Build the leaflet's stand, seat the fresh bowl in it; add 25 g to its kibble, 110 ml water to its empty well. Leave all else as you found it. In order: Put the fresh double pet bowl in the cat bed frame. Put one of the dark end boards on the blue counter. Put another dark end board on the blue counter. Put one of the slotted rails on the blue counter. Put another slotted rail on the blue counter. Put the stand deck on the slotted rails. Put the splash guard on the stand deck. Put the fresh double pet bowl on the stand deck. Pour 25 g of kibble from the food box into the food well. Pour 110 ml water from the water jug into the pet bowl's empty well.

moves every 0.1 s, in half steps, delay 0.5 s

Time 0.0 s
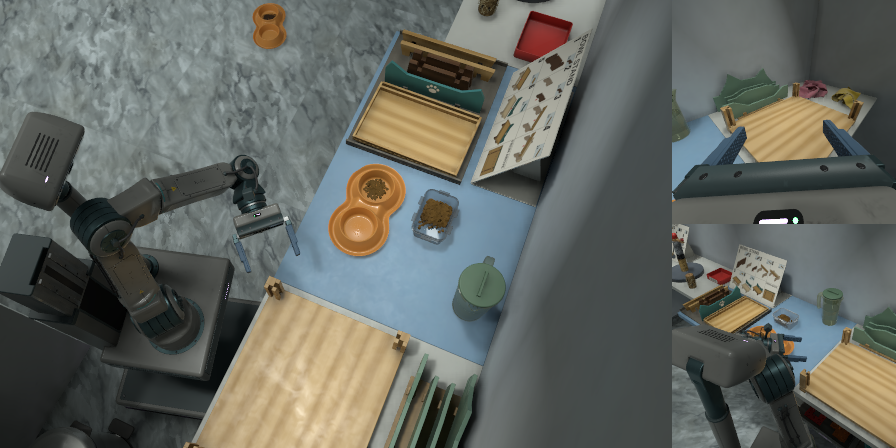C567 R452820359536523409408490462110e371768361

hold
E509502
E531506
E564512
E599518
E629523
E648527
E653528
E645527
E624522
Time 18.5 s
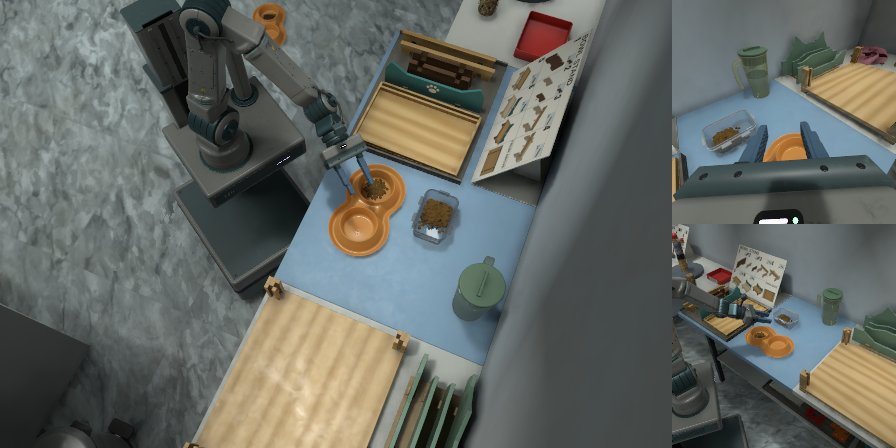C567 R507834414548545425417497444046e418748480

R505536509522474522500e560518565
R505532509522474522500e579530582
R500532512521474525500
R497530511520478528500
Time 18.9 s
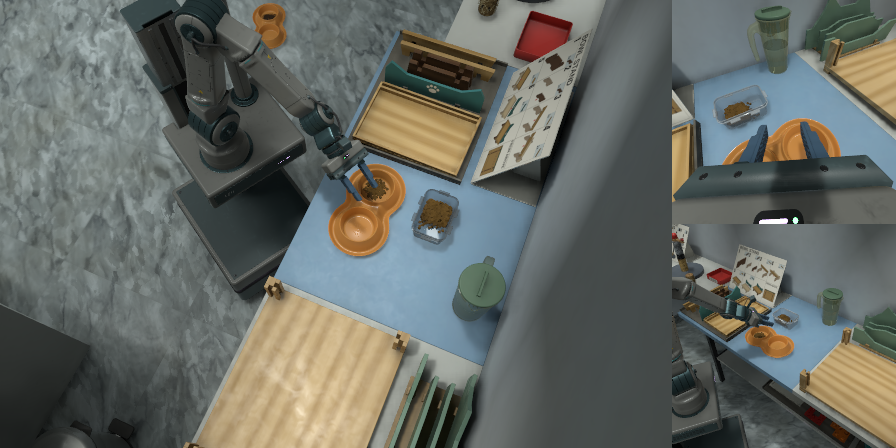C567 R509842414555562444430498428046e418748477

R492528509519478529500
R491528512519480529500
R486526512517482530500
R488522511514488524500
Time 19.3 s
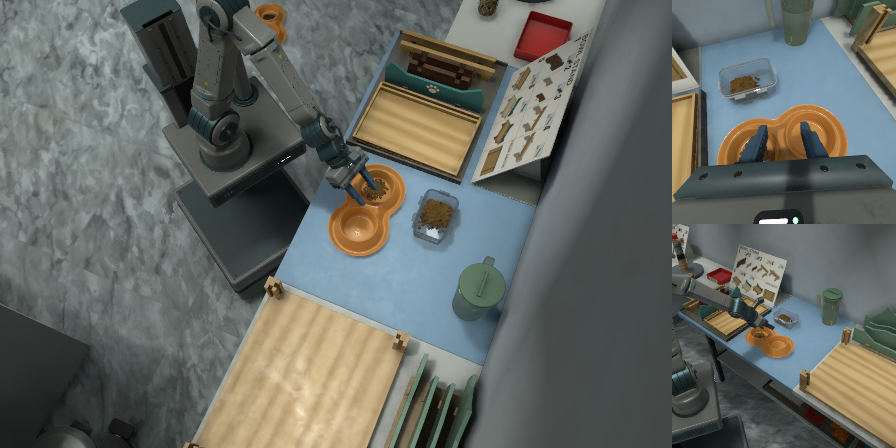C567 R510849416552577464444499417046e431752491

R489514509509494520500
R491508505506498510500
hold
hold
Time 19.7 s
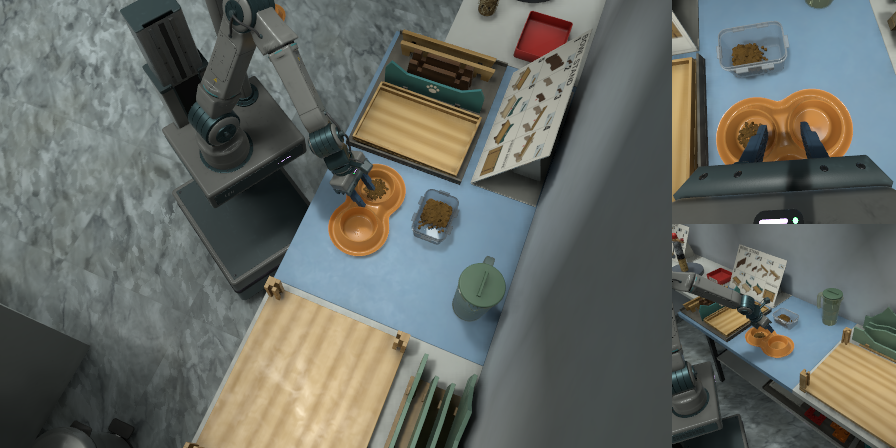C567 R508854418539590481456500410046e443758493

hold
hold
R498504501496500493500
R499512503493500483500
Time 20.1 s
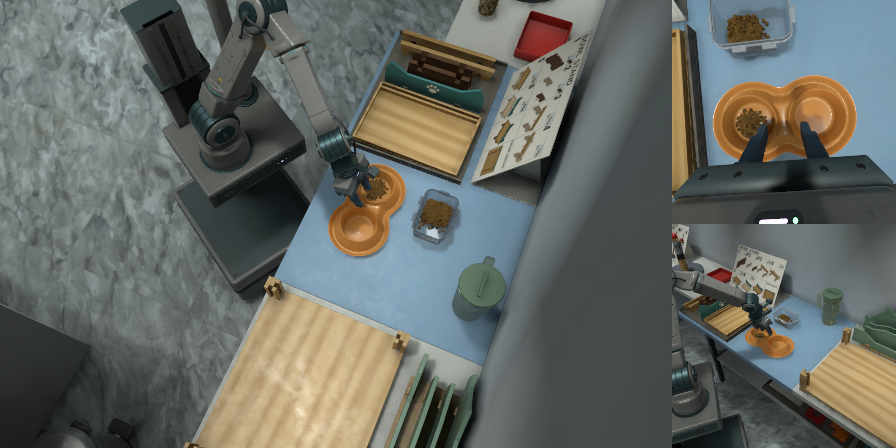C567 R506857420531594486459500409046e447760494

R498518504490498474500
R497522502488498470500
R497524502488500475500
R498524501490500478500e470482448
R508530498492500486500e512502477
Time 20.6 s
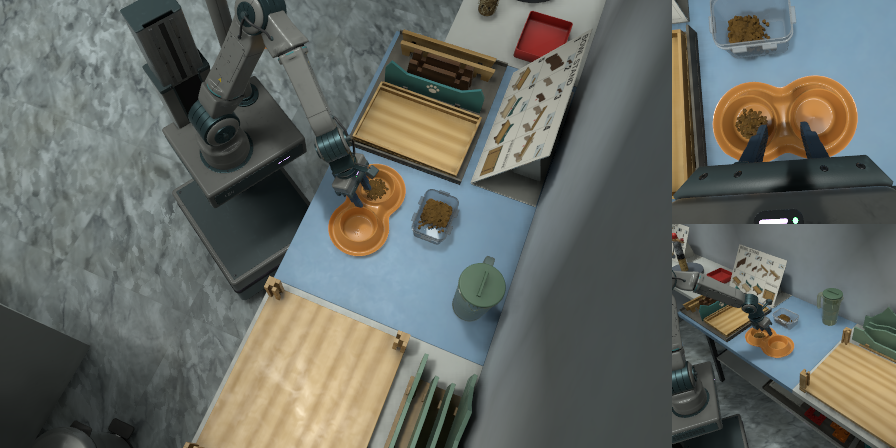C567 R507858420536592484459500409046e445758493

R516536491
R524540489
R525536491
R517524493
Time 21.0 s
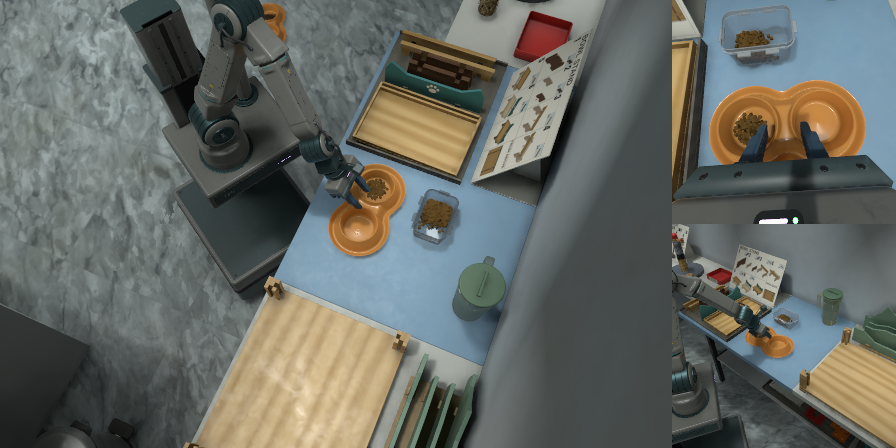C567 R506862420552583478460501408046e435752481

hold
R501502497
R500500500499500498460
R500500500499500498460
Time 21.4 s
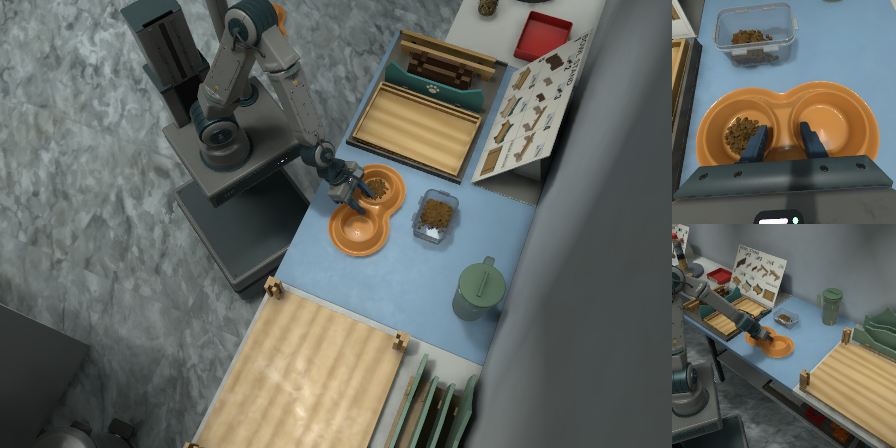C567 R510870419554581476460500409046e446757482

R500500500500500500490
R500500500500500500490
R500500500500500500490
hold
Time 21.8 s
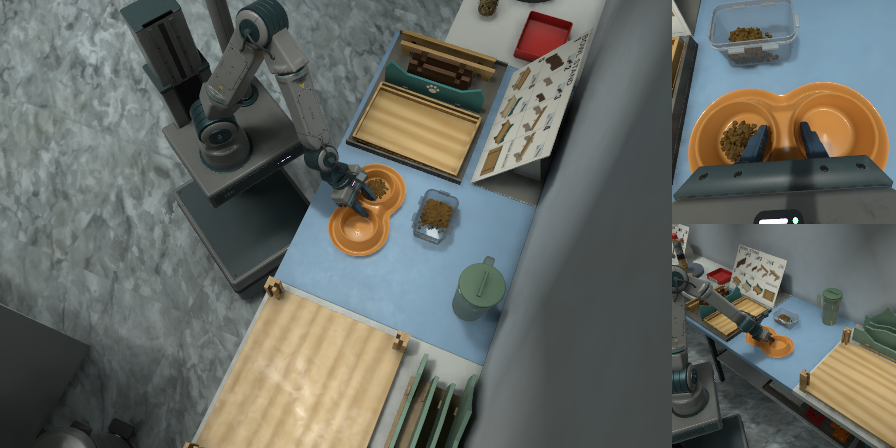C567 R511871418554581476460500408035e449759483

hold
hold
hold
R498478501
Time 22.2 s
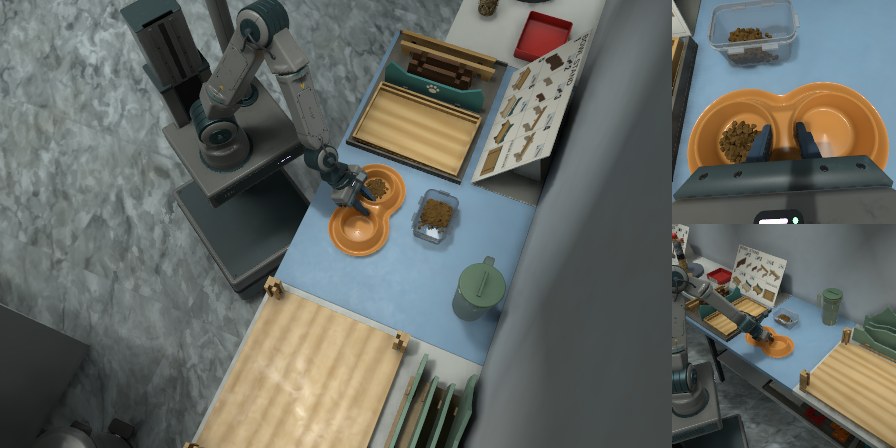C567 R511871418554580476460500408034e449759483

R499454498
R496432489
R490430474e432470474
R481436446
R472450422
R465466402
R461478396
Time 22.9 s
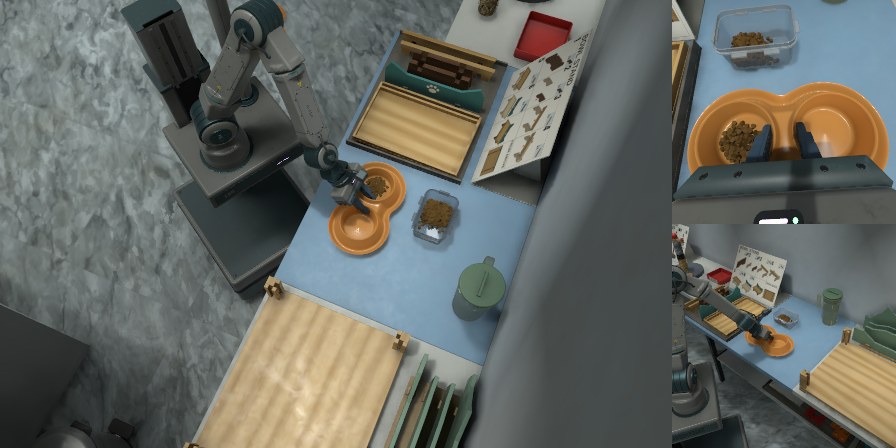C567 R511865418554580476460500408034e440754480

R460486394
R462492393
R462496393e553526451
R463498395e553532444
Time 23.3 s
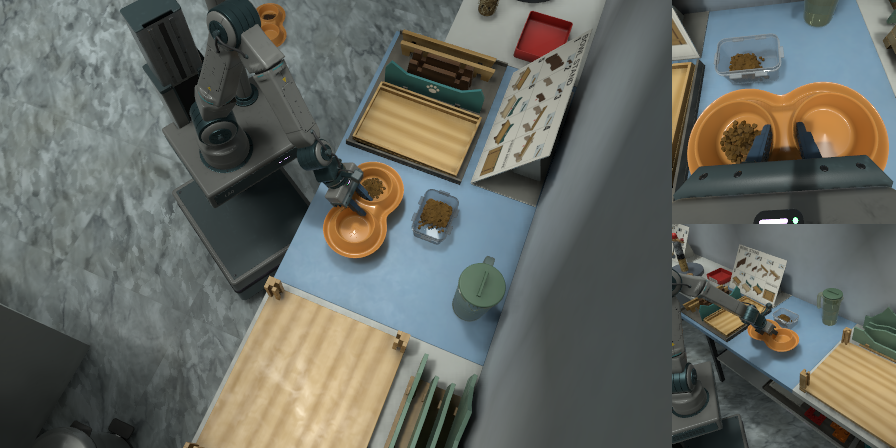C567 R507854406554580476460500408034e435752475

R460500394
R460500394
R460500394
R463502395500502500500
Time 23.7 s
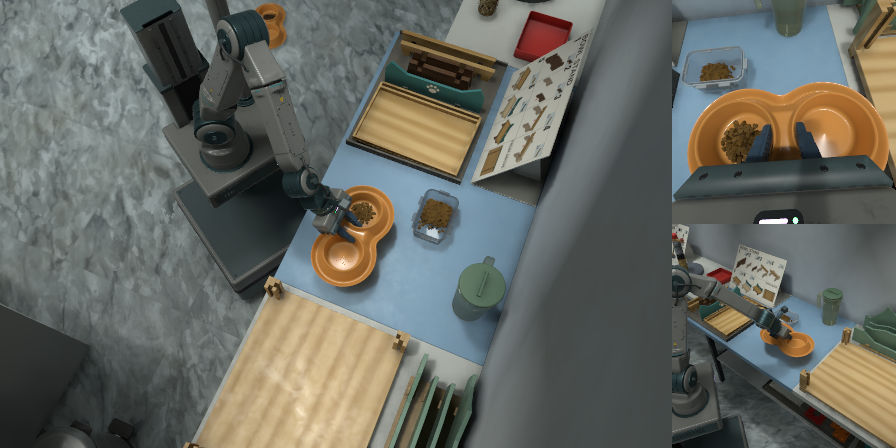C567 R499851385554580476460500408034e443756466

R462504393
R462504393e519548416
R460502394e513550414
R461502396
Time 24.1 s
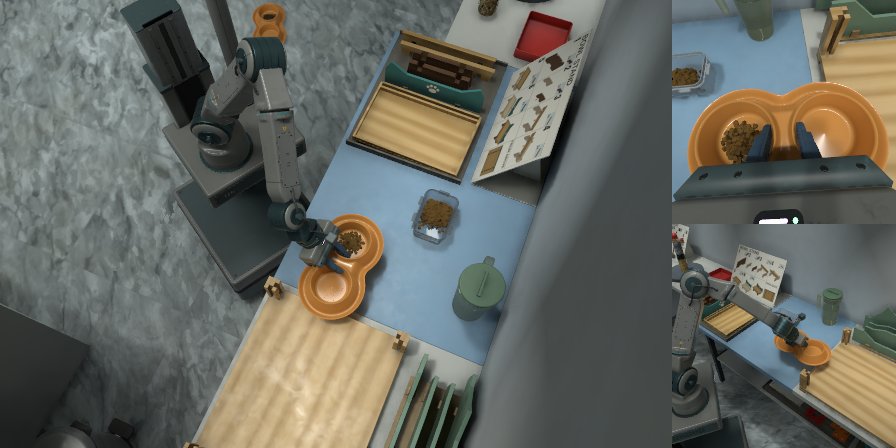C567 R492851364554580476460500408034e451763452

R460502394
R462504393
R462502397
R466500404
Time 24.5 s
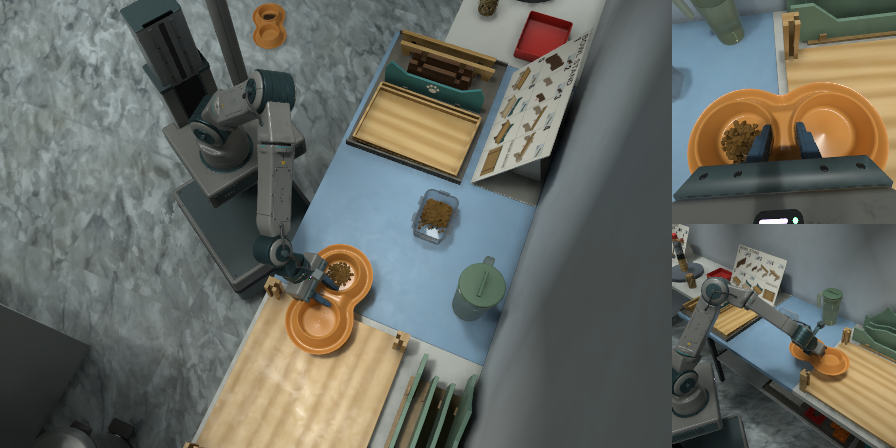C567 R484852342554581476459501409034e455772435

R472498422
R480498445
R490498471
hold
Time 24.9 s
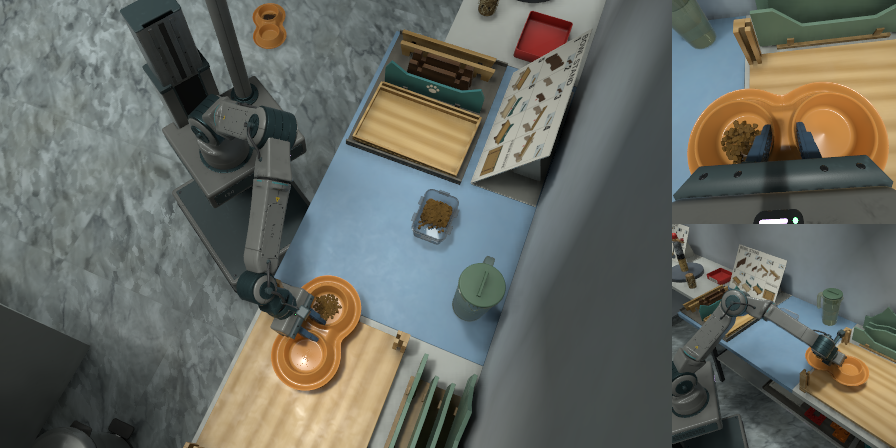C567 R476853319554581476459501409034e452783417

hold
R498498501
hold
hold
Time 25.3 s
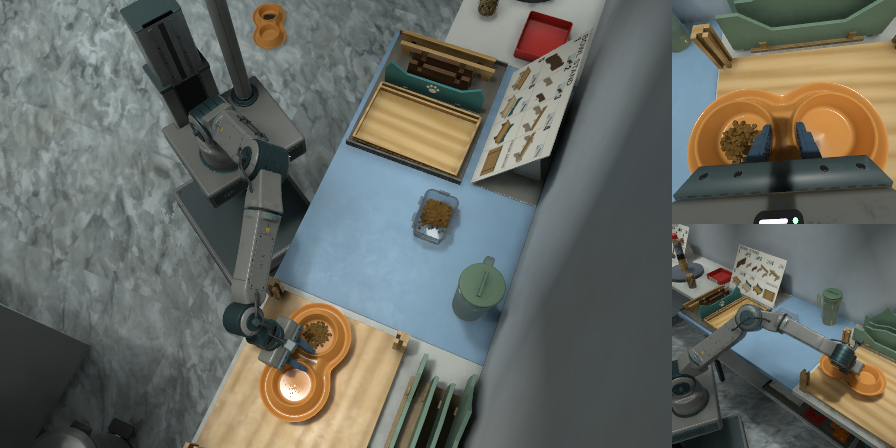C567 R471853307554580476459501409034e447790407

R511504499498500501500
R520510498
R519524501498502501500
R507534501498502501500
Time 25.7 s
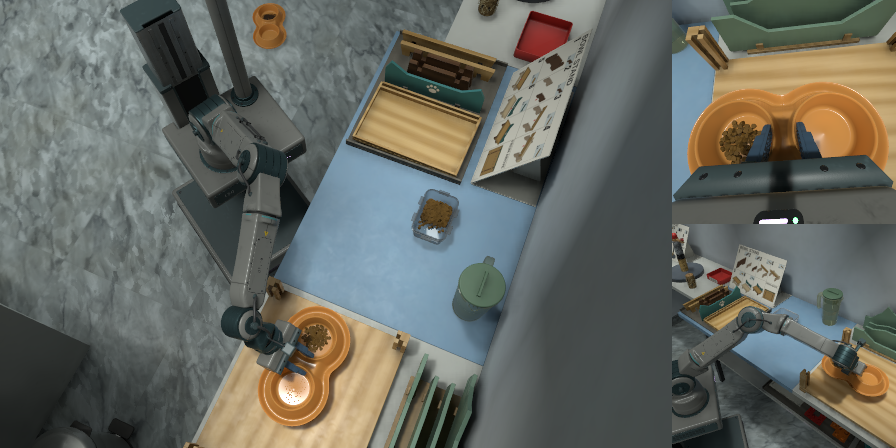C567 R471853306554580476459500409034e447790407

R500540500
R500538500
R498532501
R500522500
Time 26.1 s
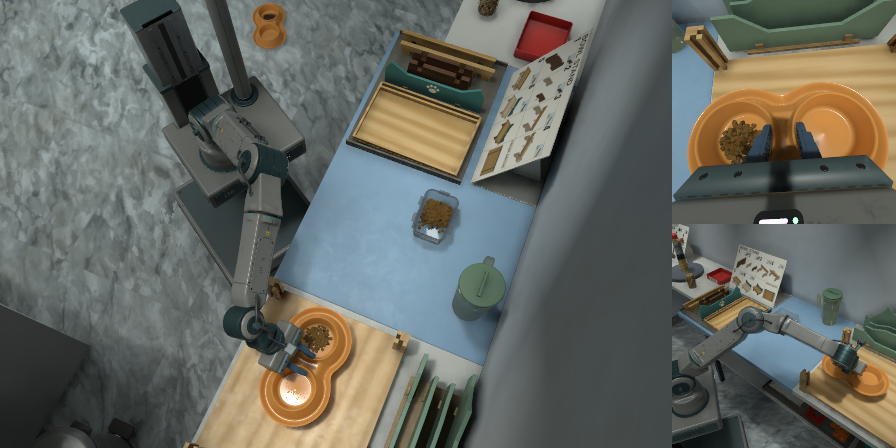C567 R473854306554580475459499409034e449791407

hold
R500506500
hold
hold
